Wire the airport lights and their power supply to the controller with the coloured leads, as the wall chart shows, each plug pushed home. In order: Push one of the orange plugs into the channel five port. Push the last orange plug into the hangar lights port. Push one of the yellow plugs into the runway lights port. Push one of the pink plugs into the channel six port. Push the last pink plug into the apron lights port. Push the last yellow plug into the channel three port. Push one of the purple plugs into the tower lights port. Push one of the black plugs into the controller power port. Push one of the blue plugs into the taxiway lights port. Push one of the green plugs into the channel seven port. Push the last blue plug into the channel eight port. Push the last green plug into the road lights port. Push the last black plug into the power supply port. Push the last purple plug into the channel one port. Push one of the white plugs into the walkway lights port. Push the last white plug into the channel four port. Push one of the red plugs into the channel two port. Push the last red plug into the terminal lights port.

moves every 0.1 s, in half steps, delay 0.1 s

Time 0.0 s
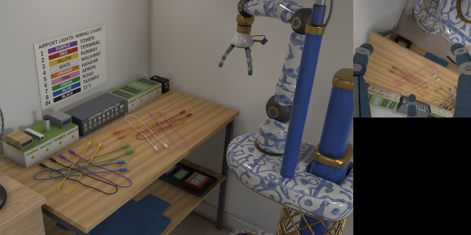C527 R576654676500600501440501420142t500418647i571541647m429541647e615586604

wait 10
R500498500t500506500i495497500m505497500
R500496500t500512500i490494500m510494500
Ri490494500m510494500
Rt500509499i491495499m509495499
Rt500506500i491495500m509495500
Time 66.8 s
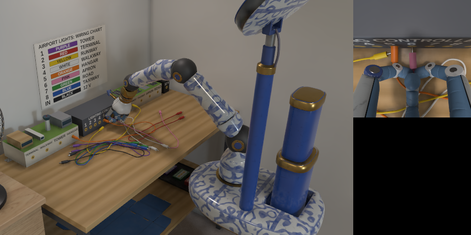C527 R438732683464590524586522547011t500493630i510508630m518490596e514639618

R497498500
hold
hold
R499500501499498501500
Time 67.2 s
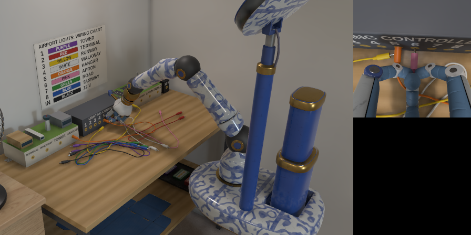C527 R438731683458587527583525551011t500493630i509508630m518490596e517637618

R496502504496488501500
R493502507494480503500
R489500509493478504500
R487500507493482504500
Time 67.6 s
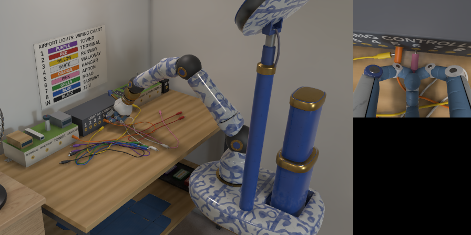C527 R437732683455587522578526556011t500493630i508509630m518490596e518637623

R487500507496488501500
R487502507
R486500509
R485500510t500501500
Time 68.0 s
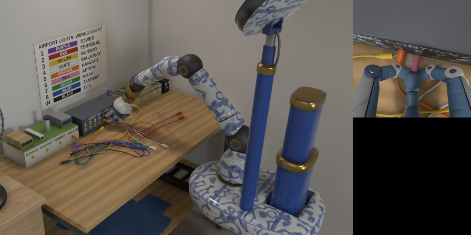C527 R436732684453587515573529562010t500493630i506510628m518490596e519639627

R485502510
R486502509
Ri502496500
Ri502496501
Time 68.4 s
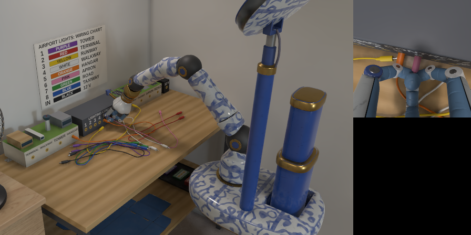C527 R434732684452587515573529562010t500493629i506510628m518490596e518640628

R490500507
R496500504
R500500503
R503500500
R507500498
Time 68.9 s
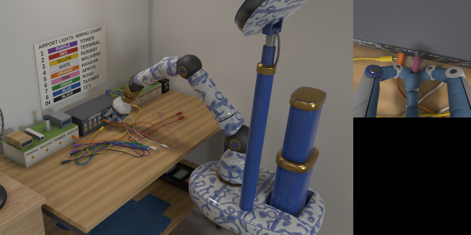C527 R435732684452586515573529562010t500493630i506511628m518490596e519639628

R508500497
Ri500497499
hold
Ri498497498
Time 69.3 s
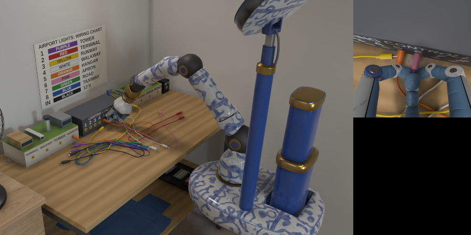C527 R436732684452587515573529562011t500492631i509509630m518490596e520639628

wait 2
Rt500493502i504499503m483510527
R503496497500502500500t500488503i508500504m472516534
R518480490500508500500t500487503i509500504m474515529
R537462482499516499500t500494500i508500502m475514518
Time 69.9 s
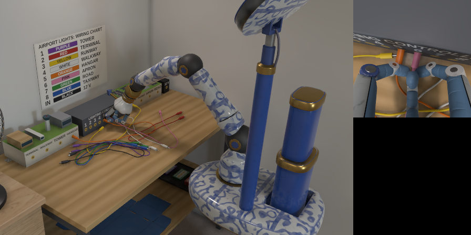C527 R436731684453587516573529561007t500484633i513509633m503499621e520638627

R568458485498528493500t500500499i503500500m482510510
R593466499498540487500i499500499m491504505
R611480515494548483500t500502500m498501501
R618490531491552480500
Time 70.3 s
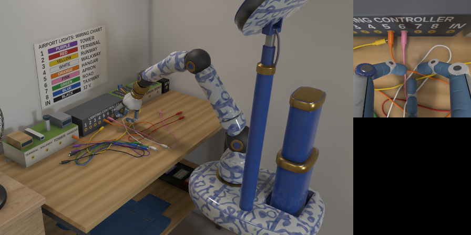C527 R452724682461589524586526543022t500482632i517509633m483510634e526630617

R615496542488554483500m502499499
R608496546489554489500
R597496547489552495500
R584496545491546497500
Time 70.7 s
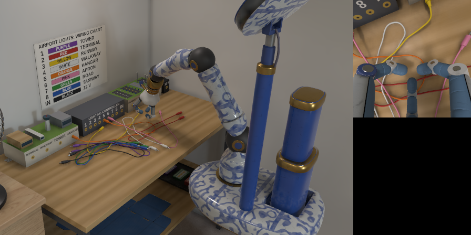C527 R475723691479594528598521506020t500482633i516508633m484509633e529627613

R566498539493536499500
R549498530494528500500
R527498518497516500500
hold
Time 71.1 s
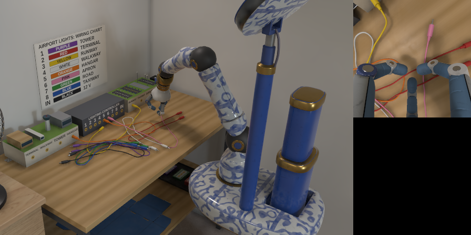C527 R488722698485595528596521481020t500482633i516508633m485509633e530627615

hold
hold
B501496500
B505485500
B510473500
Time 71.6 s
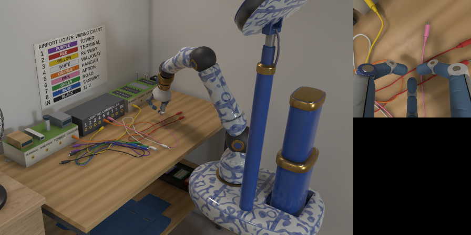C527 R489722698486595528596520481020t500482633i516508633m485509633e531627616

B511469500
B508477500
hold
hold
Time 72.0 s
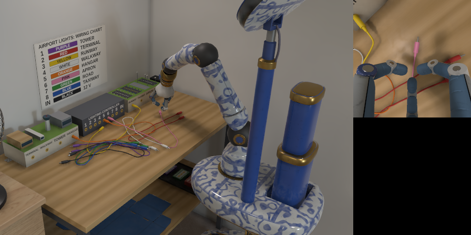C527 R492722710485595528596520481020t500482633i516508633m485509633e533627627

hold
hold
hold
hold
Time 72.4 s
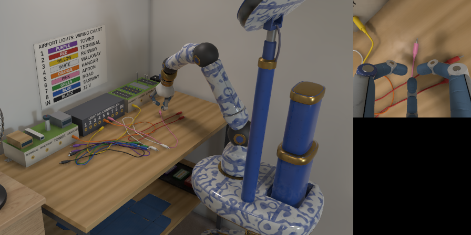C527 R492722710486595528596520481020t500482633i516508633m485509633e534627627

R501514501500510500500
R501530501500520500500
R499534501500522500500
R499528501500518500500
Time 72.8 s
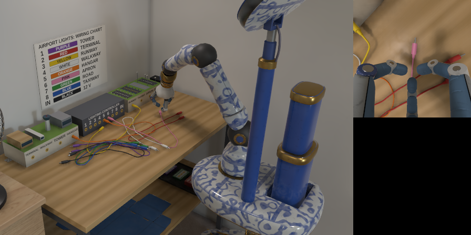C527 R492725710487595529594520474020t500482633i516508633m485509633e531628627

R501516501500512500500
hold
R500500500
hold
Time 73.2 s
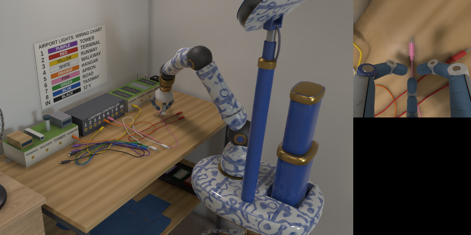C527 R492729711490595530592520466020t500482633i516508633m485509633e528630627

Rm508496502
Rm509495499
Rm513493490
Rm513492489
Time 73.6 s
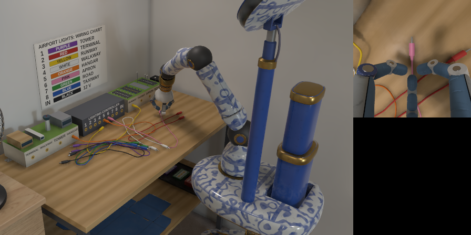C527 R492729711490595530592520466015t500482633i516508633m491505633e528630627

Rm512493488
Rm510494488
Rm510494487
Rm509495486
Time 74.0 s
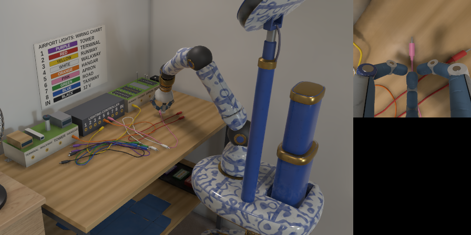C527 R492729711490595530592520466012t500483633i516508633m505497618e528630627

Rm508496486
Rm507496486
Rm506496488
Rm504497491
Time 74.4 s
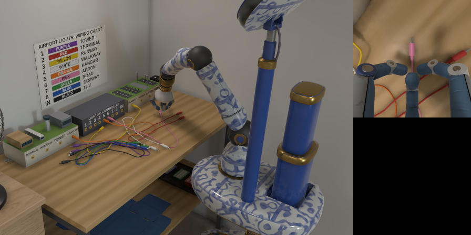C527 R492729711490595530592520466019t500483633i516508633m514492602e528630627

Rm503498495
R499502501
R496510507
R493518513
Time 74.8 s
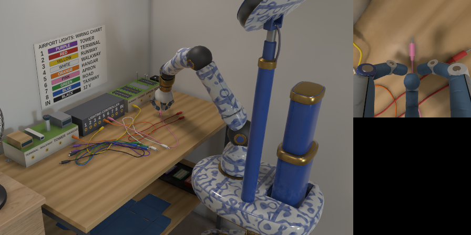C527 R492729711490595530592520466022t500482633i516508633m518490596e528630627

R493522518
R493526516
R496524510
R499520504
